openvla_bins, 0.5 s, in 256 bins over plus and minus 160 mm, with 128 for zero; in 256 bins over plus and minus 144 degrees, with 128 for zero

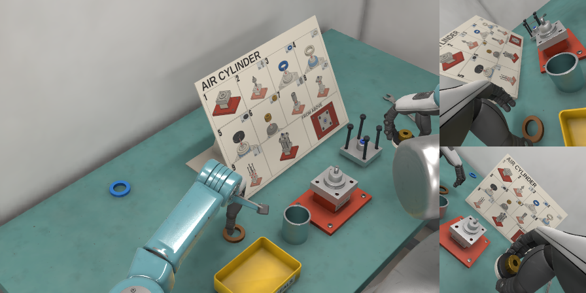R 398 -16 1285, 0 75 66, -70 -47 54, 42, tips 15 18 125, 24 75 126, 6 75 125. L 30 146 1264, -1 75 66, -19 65 -74, 64, tips 15 -8 124, 21 -86 125, 4 -86 125. Base. Camera 1005, 0 -75 -66

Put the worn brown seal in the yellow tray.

128 128 128 128 128 128 73 128 128 128 128 128 128 128 128 128 129 152 149 128 128 128 166 128 127 128 128 129 128 128 128 128 128 128 128
